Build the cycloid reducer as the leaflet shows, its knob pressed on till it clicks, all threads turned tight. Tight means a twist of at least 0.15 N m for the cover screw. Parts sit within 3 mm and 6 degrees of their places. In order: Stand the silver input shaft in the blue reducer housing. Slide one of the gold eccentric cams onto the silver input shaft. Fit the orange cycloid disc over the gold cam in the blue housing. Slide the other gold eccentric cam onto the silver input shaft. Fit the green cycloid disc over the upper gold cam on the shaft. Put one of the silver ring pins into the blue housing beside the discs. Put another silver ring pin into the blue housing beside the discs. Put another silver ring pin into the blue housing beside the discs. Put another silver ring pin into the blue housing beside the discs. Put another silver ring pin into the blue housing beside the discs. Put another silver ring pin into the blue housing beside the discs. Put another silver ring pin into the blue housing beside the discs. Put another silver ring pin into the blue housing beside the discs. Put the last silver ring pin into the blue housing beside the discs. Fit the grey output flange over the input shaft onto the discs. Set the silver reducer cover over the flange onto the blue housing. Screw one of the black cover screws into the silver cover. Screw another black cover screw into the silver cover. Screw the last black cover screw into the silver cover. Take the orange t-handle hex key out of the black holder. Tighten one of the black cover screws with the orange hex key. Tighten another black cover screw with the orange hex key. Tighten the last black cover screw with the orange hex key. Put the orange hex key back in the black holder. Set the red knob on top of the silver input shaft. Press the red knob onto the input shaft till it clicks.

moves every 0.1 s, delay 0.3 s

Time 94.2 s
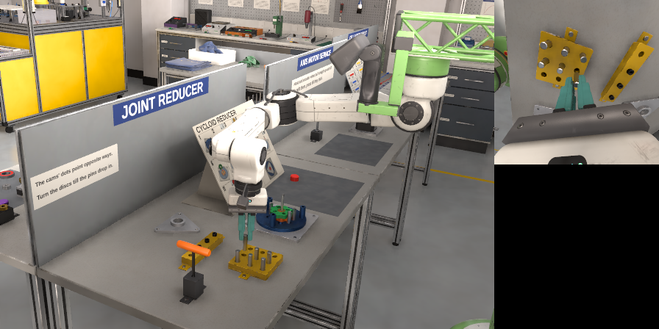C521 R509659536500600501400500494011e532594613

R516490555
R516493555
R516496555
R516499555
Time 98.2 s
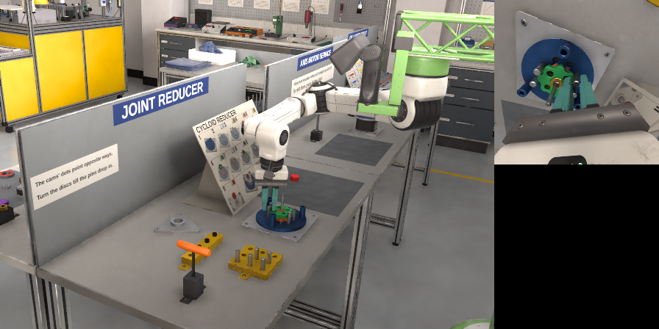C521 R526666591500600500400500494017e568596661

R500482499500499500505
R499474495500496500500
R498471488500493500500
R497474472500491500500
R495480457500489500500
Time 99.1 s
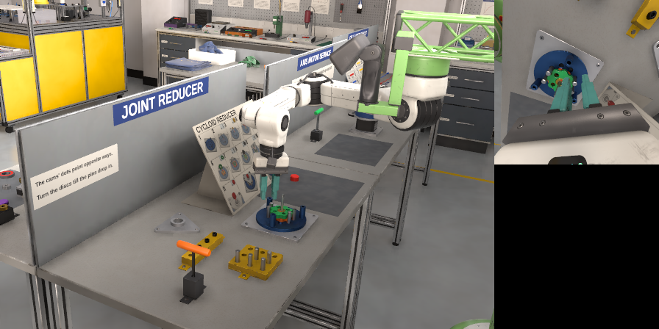C521 R524653580500600500402500482022e558588654

R493497445500491500500
R493499445499491500500
R494503447499490500500
R495508452500489500500
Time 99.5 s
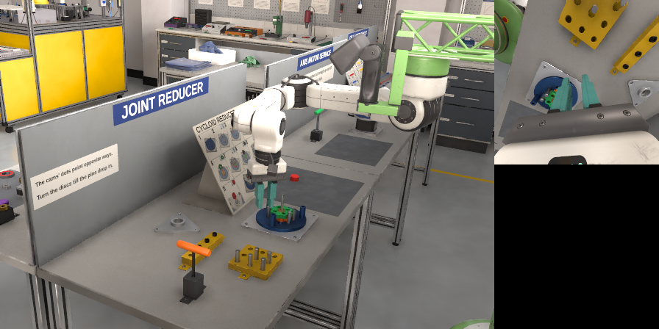C521 R521649557500600501405500469022e543587636

R496517466500489500500
R497525480499491500500
R499531492
R500532497
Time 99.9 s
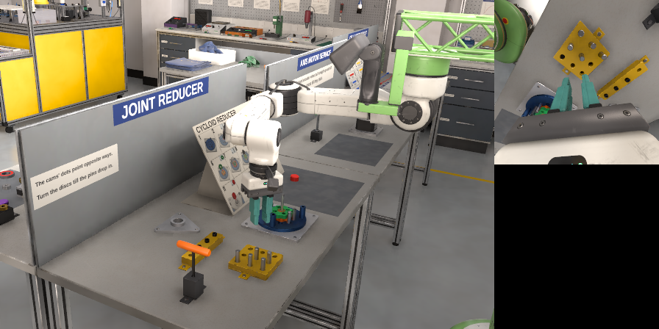C521 R517651536500600500411500455022e533588616

R500526501500500501500
R500517501500500501478
R500508500
R500503500
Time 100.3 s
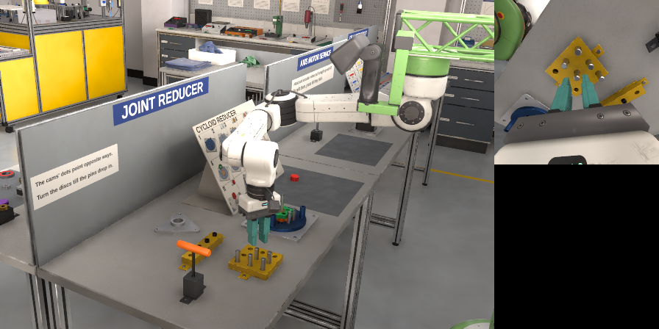C521 R517662530500600500414500448022e532594611

hold
hold
hold
hold
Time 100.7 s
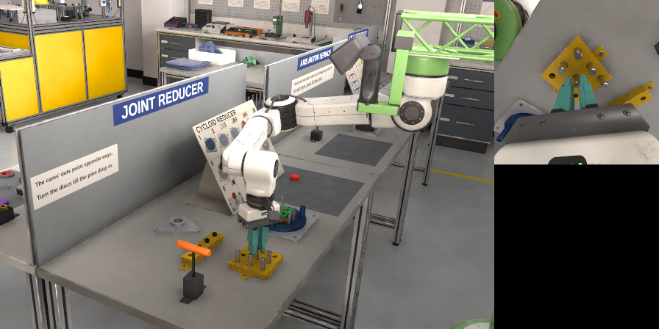C521 R517667530500600500415500448011e532597611

hold
R500491500
R501481501
R501470503
R502467508
R504470523e506488524
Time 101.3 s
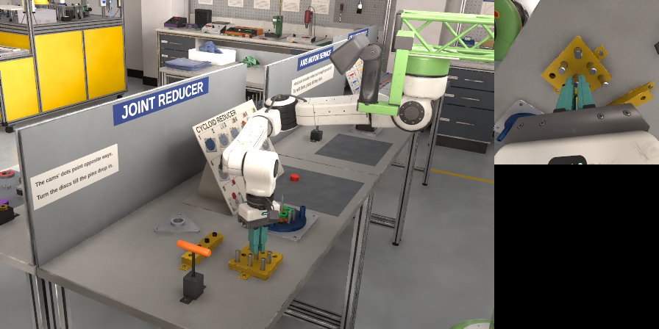C521 R517666530500600500414500448010e532596611

R508478539e512490537
R510485550e519493549
R511490554
R511494556
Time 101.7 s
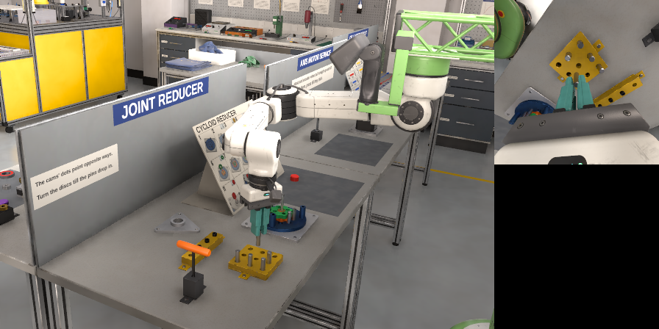C521 R518654534499600500415499448010e533590616

R511497556
R511500555
R511503554
R510509548
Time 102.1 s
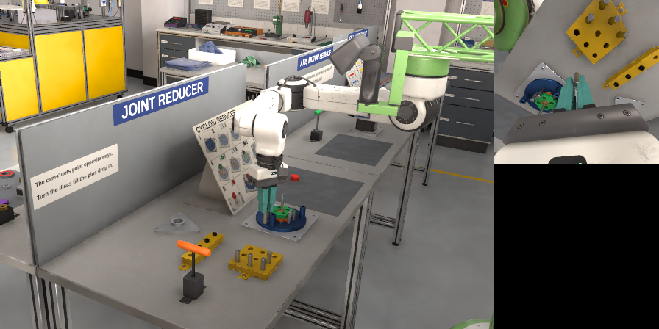C521 R522649556499600499415499448010e543587636

R508513538
R505514522
R502512509
R500507502
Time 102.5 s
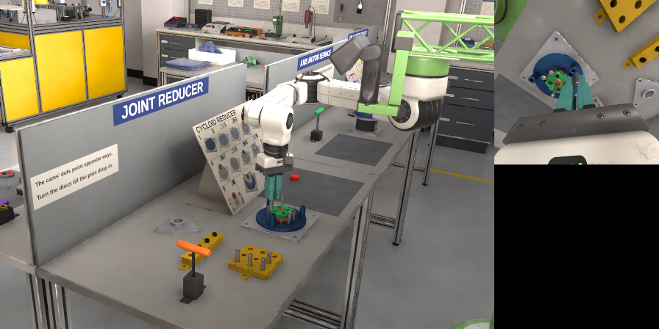C521 R527651578499600500414499448010e558587655

hold
hold
hold
R500503499
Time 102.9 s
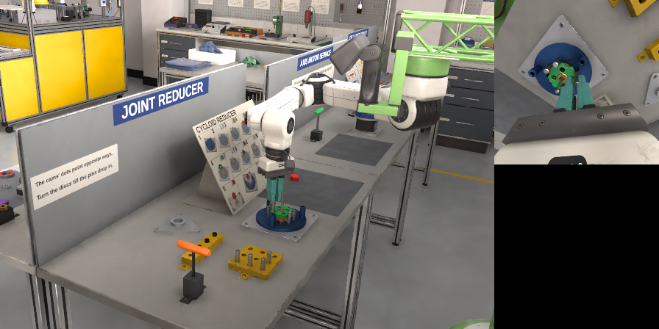C521 R529656584500600500415500448010e563589659

R500507499
R500510499
R500511500
R500511500
R500511500
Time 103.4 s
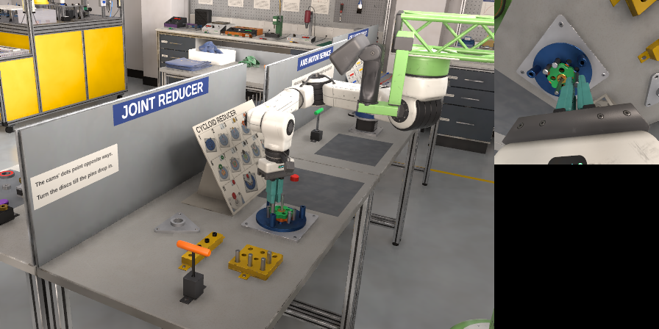C521 R528657584500600500414500448010e563590658

R500510500
R500509500e501509499
R500509500
R501508500
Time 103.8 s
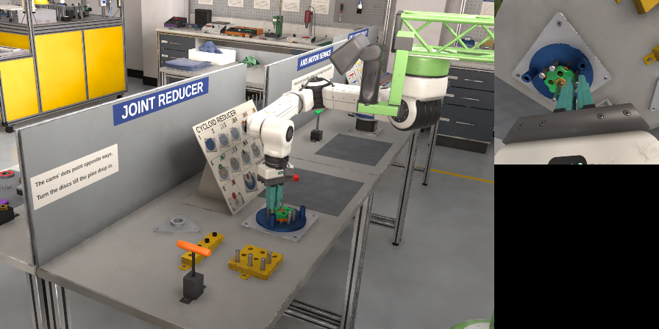C521 R528662584500600500414500448010e563592658

R500505500
hold
hold
R500500500500500500510
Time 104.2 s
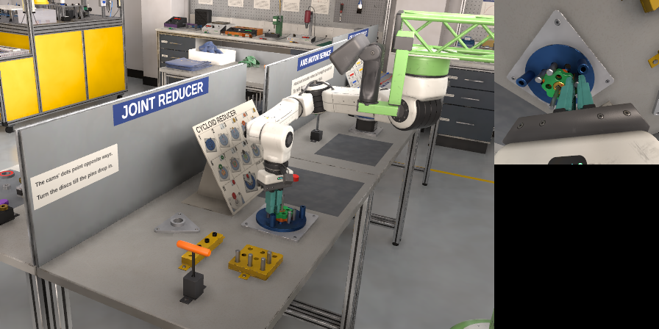C521 R528666584500600500415500448010e564595658

R500500500500500500507
hold
hold
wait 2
R500499500
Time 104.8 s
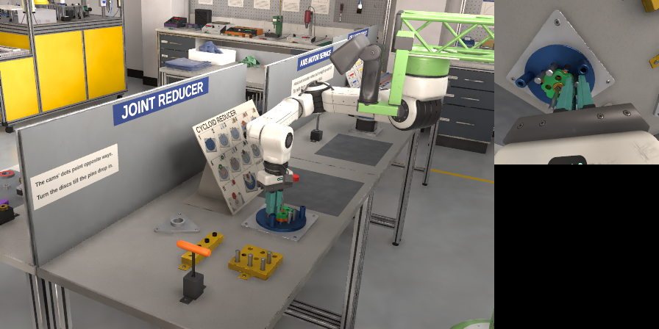C521 R528666584500600500415500448010e563595658

hold
hold
hold
hold
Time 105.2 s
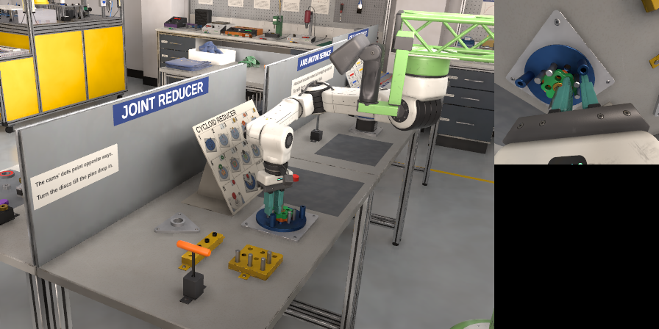C521 R528666584500600500415500448020e563596658

R501492500
R501483499500500500505
R500475495500499500500
R499472488
R499474472500498500500
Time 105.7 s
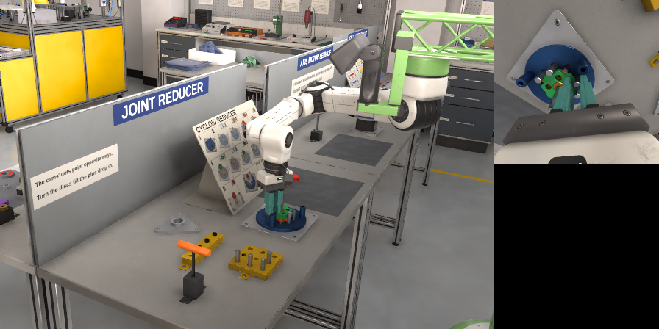C521 R528665584500600500415500448017e563595658

R498479458
R498486449500498500500
R499489448
R498492446500499500500e466500453
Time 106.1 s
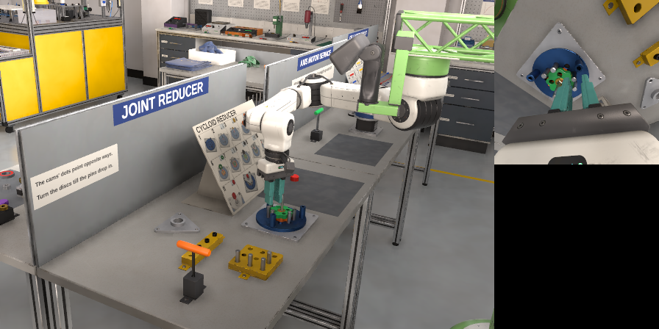C521 R528655578500600500415500447022e559589655

R498494446500499500500e469502450
R498497446500498500500
R498499447
R498503450500499500500
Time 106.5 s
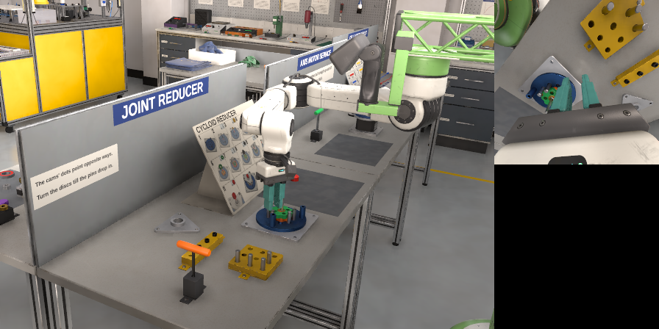C521 R527650557500600500416500445022e543587638

R499508455500499500500
R499518469499498500500
R500527483
R500532495
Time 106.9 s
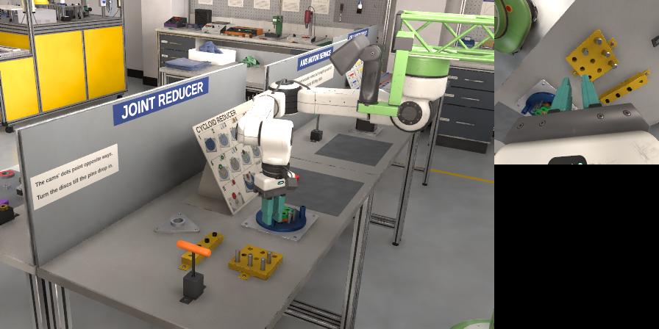C521 R525649535500600501417500444022e533588617

R500532498
R500525501
R500516501
R500507501
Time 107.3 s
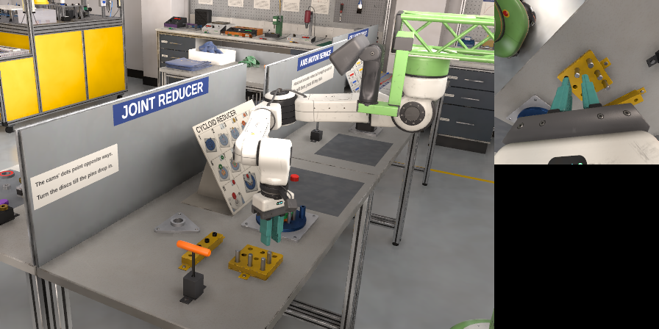C521 R525659526500600500418500442022e531593608

R500502500
hold
R500499500500500500478
R500500500
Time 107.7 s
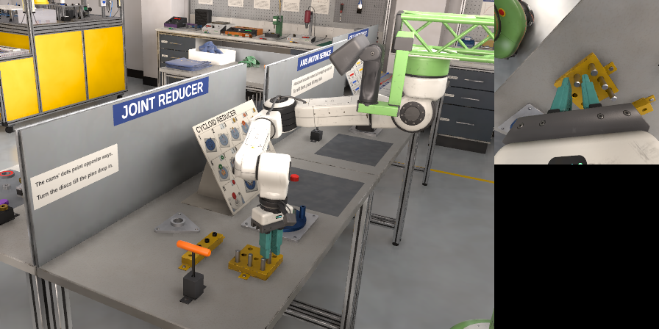C521 R525667526500600500418500442022e531597608

hold
hold
hold
hold
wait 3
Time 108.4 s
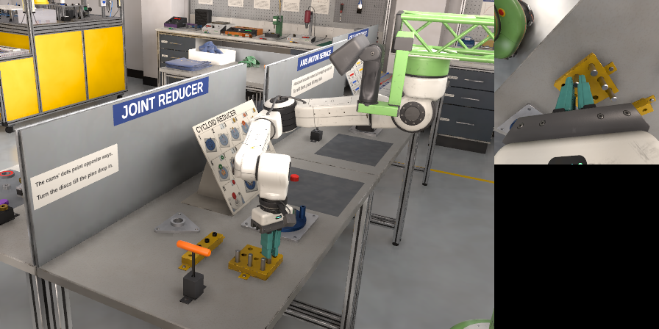C521 R525667526500600500418500442011e531597608

hold
R500491500
R500481501
R502472506e500487507
R504471513e502487514
R508475529e507487529
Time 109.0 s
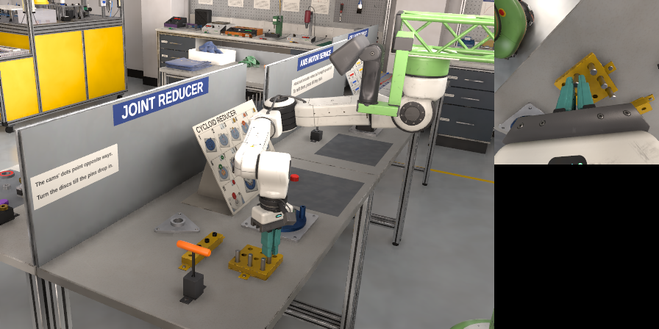C521 R525665526500600500418500442010e531597608

R512481545e514489545
R514486554e520491552
R515490555e525493554
R515493555e529494553
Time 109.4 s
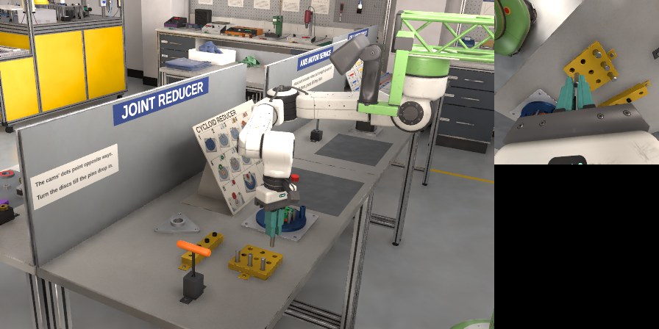C521 R527654535500600500418500442010e532591614

R515494556e534495552
R515497556
R515498556
R515501556
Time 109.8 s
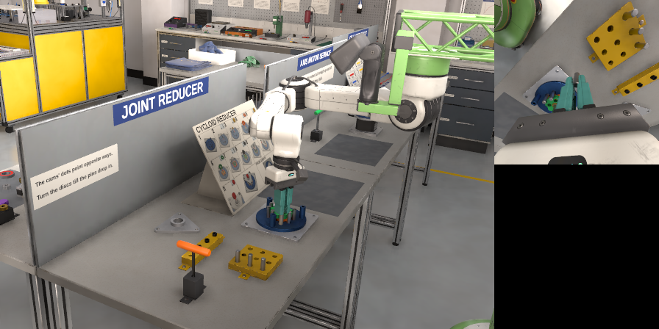C521 R534650557500600499418500442010e543588637

R515503555
R513507548
R511510539
R507512524
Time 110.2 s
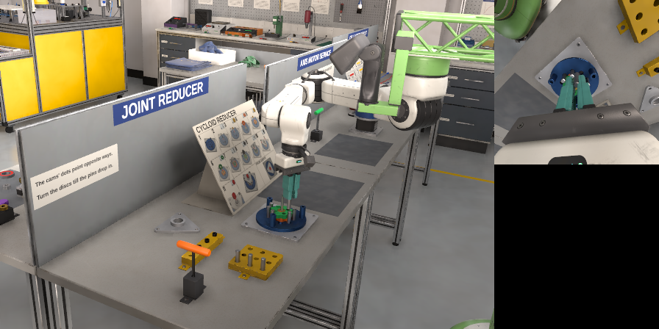C521 R541650580500600500418500442010e562586657

R503512511
R500508502
hold
hold
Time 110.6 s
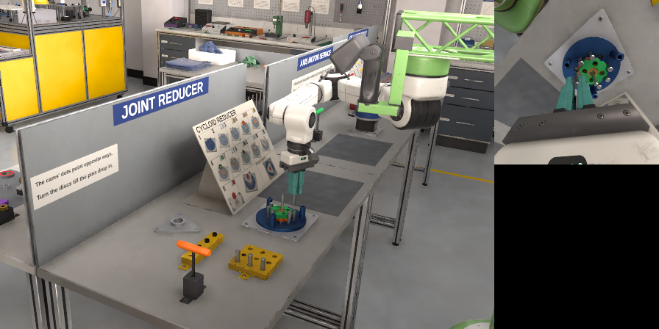C521 R545655594500600500418500442010e579586668

hold
R500503500
R500507500
R500510500
R500510500e500510498
